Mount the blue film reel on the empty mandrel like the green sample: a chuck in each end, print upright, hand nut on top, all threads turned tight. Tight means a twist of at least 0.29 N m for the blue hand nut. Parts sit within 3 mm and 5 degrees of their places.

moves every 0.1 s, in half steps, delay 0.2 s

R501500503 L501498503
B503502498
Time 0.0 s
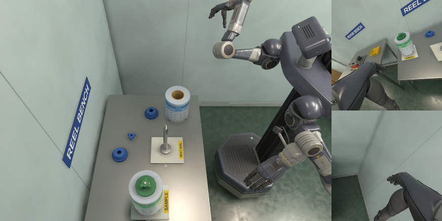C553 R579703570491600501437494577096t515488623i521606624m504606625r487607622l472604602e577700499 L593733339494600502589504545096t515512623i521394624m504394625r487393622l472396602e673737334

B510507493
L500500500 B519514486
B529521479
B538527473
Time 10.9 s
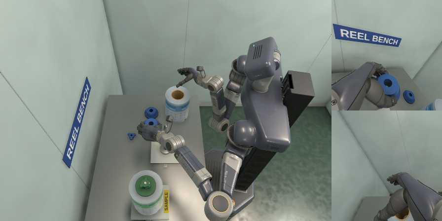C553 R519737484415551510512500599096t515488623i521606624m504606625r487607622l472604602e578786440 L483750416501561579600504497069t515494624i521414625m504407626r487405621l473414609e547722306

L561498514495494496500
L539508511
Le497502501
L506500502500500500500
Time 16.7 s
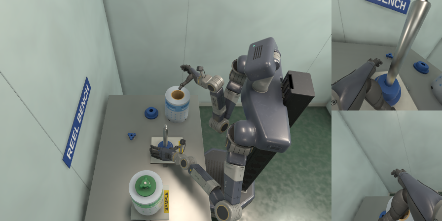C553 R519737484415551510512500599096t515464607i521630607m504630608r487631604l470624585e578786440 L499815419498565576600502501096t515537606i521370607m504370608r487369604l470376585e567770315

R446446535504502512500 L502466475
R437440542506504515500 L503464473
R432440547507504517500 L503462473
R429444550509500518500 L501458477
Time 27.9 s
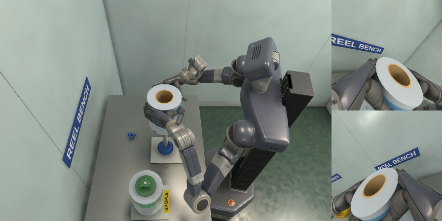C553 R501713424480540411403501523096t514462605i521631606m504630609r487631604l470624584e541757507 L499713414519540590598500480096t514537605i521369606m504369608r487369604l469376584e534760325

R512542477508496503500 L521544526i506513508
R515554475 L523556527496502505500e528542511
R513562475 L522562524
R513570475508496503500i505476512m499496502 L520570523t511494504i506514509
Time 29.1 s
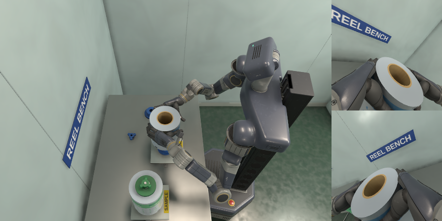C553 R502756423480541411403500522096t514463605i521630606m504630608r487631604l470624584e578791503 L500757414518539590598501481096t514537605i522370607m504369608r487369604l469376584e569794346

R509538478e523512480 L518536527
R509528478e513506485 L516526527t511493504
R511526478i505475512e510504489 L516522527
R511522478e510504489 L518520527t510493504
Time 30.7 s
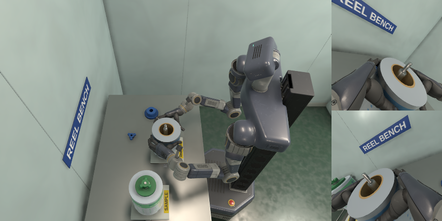C553 R504781428480542412402499522096t522465607i526623612m504627609r487631604l470624584e608800474 L500781410519541589598501479096t521533608i525378612m504369608r487369604l469376584e583800370

Rt493494497i499497501 L502496494500500500500t493505497i498492496
Rt493494496i499501499 Lt493505497i497487493
Rt496495497i499504498 L502498501i497488493
Ri498506497
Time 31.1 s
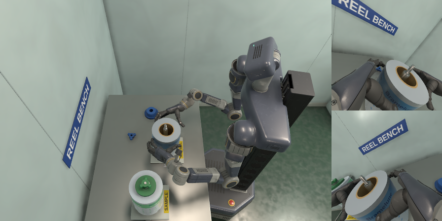C553 R505779433480543412402499522096t519468609i525614616m504630609r487631604l470624584e608800472 L499780405519542589598501479096t519533608i524383614m504369608r487369604l469376584e581799364

Ri498507496
Ri498508495 L502500501i500499499
Ri499508495
hold
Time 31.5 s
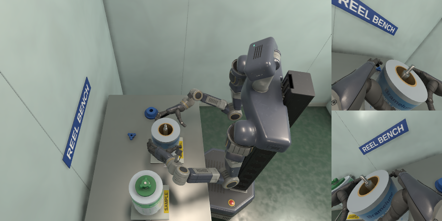C553 R506779432480543412402499521096t515464606i522621612m504630608r487631604l470624584e608800472 L499779405519542589598501479096t515536606i521371608m504369608r487369604l469376584e581799364

Ri500504498
hold
R501500503t500503502i500498502m500497502r500497503l501497504 Lt500498502i500502502m500503502r500503503l501503504
R499504521t500509508i500489509m500489509r500489509l502490510 L501496498t500491508i500511509m500511509r500511510l502510510e499498483
R498508544504502499500t500512509i500487510m500488510r500488510l502489511 L498492493t500488510i500512510m500512510r500512510l502511511e496498475
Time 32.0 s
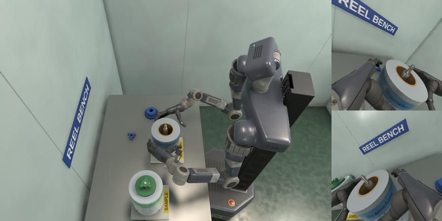C553 R506779432480543412402499521096t515464606i521630607m504630608r487631604l470624584e608800472 L499780405519542589598501479096t515536606i521370607m504369608r487369604l469376584e581799364

R491518565507502498500t500510508i500487509m500488509r500487509l501488510 L497490489498500499500i500512509m500512509r500513509l501510509
R480528580508502496500t500508505i500487508m500488508r500488508l500489508 L496488488497500501500t500493505i500508506m500505504r500507504
R470536589508504496500i500489507m500488507r500488507l500491506 L494484487497500501500t500495502m500505503r500505504
R465540592509504499500t500504502i500490506m500488505r500489505e486492575 L494482487497500501500t500496502i500504503m500504503r500504503
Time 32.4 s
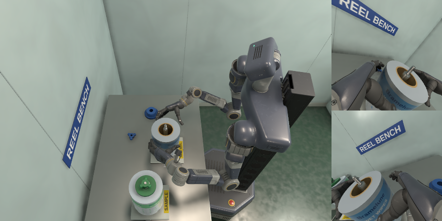C553 R504782441480546414402499522096t515474615i521617617m504618618r487619614l472611598e607800474 L498779403519542589598501479096t515526615i521382617m504381618r488381614l472389597e580799360

R466542590509504499500t500504502i500494503m500494502r500495503e487488578 L492478487497500501500t500496502r500503502l500499499
R467542588509504497500t500507504i500495502m500496501r500496501 L492476487496500501500t500499501i500505502m500503501
R464540589508504496500t500508504m500498500r500497500 L492474487496500501500t500505497i500501500m500501500
R464538589507504498500t500505503 L491472489496498501500t500499500
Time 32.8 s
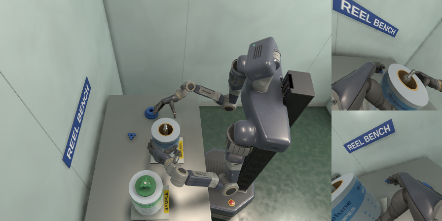C553 R497791460479552417403500524096t515481619i521605624m504605625r488606621l472601604e604799491 L497775401518544588598501479096t515520619i521387621m504387622r488387618l472392600e577797353

R467536592509504499500t500505502r500499500 L491474491495498503500t500498501l499496498
R468534590509504499500t500504501 L494476492495500503500
R468534589509504499500t500505501i500498500m500499500 L497478495496500501500
R470534585509504497500t500502501i499500500m499500500 L499480497496500499500
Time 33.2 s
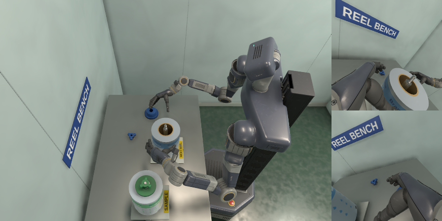C553 R488800480478557421404500527096t515487623i521603625m504603625r488603621l472601604e599795504 L494770398517548586598501479096t515519619i521389621m504388622r488387618l473392600e573794345

R471532568509504497500i500501500m500501500e477476539 L500482500
R477530545507504498500m500501500e481482525 L500484500498500499500
R489520522504504499500e490492511
R496506507e497498503
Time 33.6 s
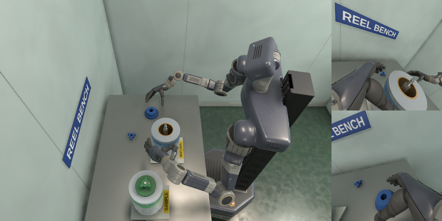C553 R481807498477562425404500529096t515491624i521603625m504603625r488603622l472601604e593789514 L493766397518550585598500479096t515518620i521388621m504388622r488387618l472390598e569791340

L503498499
hold
R503500499
R499512489
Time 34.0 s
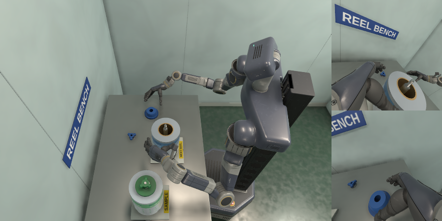C553 R479810501476564427405500531096t515491624i521602626m504603625r488603622l472601604e592788515 L493764397518551584598500479096t515518620i521388621m504388622r488387618l472389598e568790339

R495528477
R492540468
R490544465
R491540463
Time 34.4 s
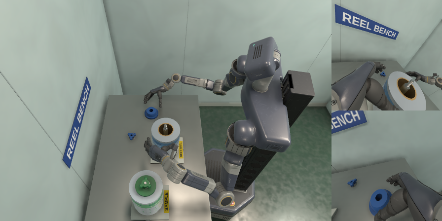C553 R478815498476564427405500531096t515491624i521602626m504603625r488603622l472601604e592789514 L493764397518551584598500479096t515518620i521388621m504388622r488387618l472389598e568790339

R492532468
R494518479
R499504491
hold
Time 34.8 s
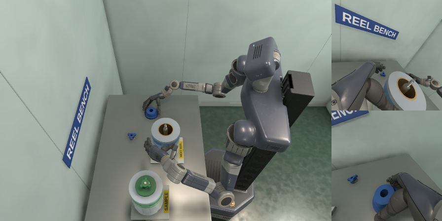C553 R476823491476564427405500531096t515491624i521602626m504603625r488603621l472601604e591791510 L493764397518551584598500479096t515518620i521388621m504388622r488387618l472389598e568790339

hold
R502500501t500503500i500500499m500497500r499497500l500498501
Rt500506500i500498500m500495500r499495500l500496502
Ri500498500m500495500r499494500l500496502
Rt500505500i500501499m500495500r499494500l500495502
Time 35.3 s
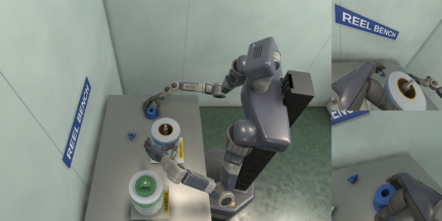C553 R476823490476564427405500531095t515492624i521601626m504603625r488604621l472601604e590791509 L493764397518551584598500479096t515518620i521388621m504388622r488387618l472389598e568790339

Rt500506500m500495500r499494500l500495502
Rt500506500m500499500r499494501l499495502
Rt500506500i500509498m500501500r500493501l499494501
Rt500506500l498494501
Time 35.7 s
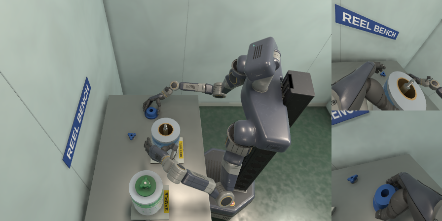C553 R476823491476564427405500531082t515499624i521595627m504597625r488597621l474593608e590791509 L493764397518551584598500479096t515518620i521388621m504388622r488387618l472389598e568790339

Rt500510500i500503499m500496500r500499500l498506498
Rt501522499i500493501m500492500r500497500
Rt501533497i500486503m500489500r500496500
R500490500t501531497i500489502 L502500501502498501500
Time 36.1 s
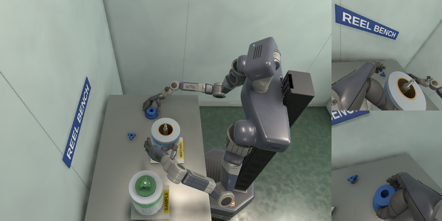C553 R476823491476564427405499531080t515503624i521600626m504597625r488595622l475586610e590791509 L493764397518551584598500479096t515518620i521388621m504388622r488387618l472389598e568790339

R500476500t500531495i500492500m500487499r500493501l500497501 L504498501506498502500
R500462500498500499500t500530495m500486499r501492501l500498501 L507498504509496503500
R503456499496500501500m500485499 L509496505513496504500
R504442495490500499500m500484499e499492516 L512492508515496505500
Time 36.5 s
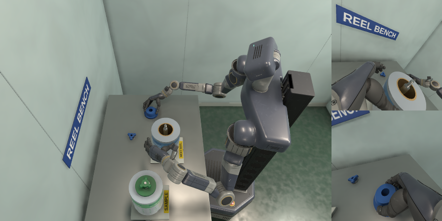C553 R476821490476564427405500531069t517509625i521591628m504597625r487598621l473595607e590791510 L493764397517549585598501480096t515518620i521388621m504388622r488387618l472389598e569791340

R505426491484500499500e496488520 L515488511517494506500
R506414483479500499500e495490515 L516486514517492506500
R507406473475500498500t498528495m501484499r503491501e494492511 L516484516517492506500
R511406461472500497500e494496506 L516482516519494506500
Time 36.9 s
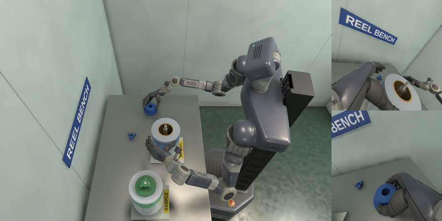C553 R476809489477559423405503531069t517510625i521591627m504597625r486598621l473593608e590790513 L495763399512540591599506484096t515518620i521388621m504388622r488387618l472389598e574796349

R512408451469500498500e495498503 L515480518519494506500
R514414446469500498500 L511476516519494506500
R515416442467500497500 L510472514518494508500
R516420440465502497500 L509470511519494506500
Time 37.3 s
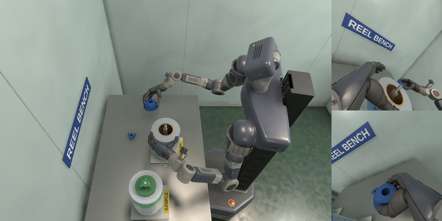C553 R478788481477542412405511530069t517510625i521591627m504597625r487598621l473593608e589789514 L498758403505527596599513491096t515518620i521388621m504388622r488387618l472389598e580799362

R517422436465502499500 L507468511519494506500
R517422436465502499500t497528495i499492501e496506488 L503466509519496506500
R517422436465500497500 L501464509519496506500
R519422437465500497500 L499460508521496507500
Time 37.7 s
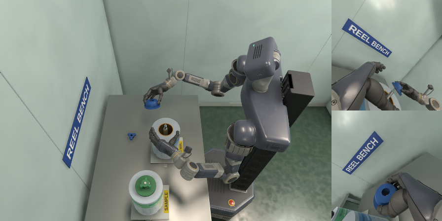C553 R481770468477519405406520527069t516510625i521591627m504597625r487598621l473593608e589790511 L499751406499513599598519498096t515518620i521388621m504388622r488387618l472389598e583800372

R519420437463502498500 L496458507521496507500
R519420437463502496500 L492456504519496506500
R517420436463500496500 L491454501519496506500
R516418438463500496500 L490452499519496506500
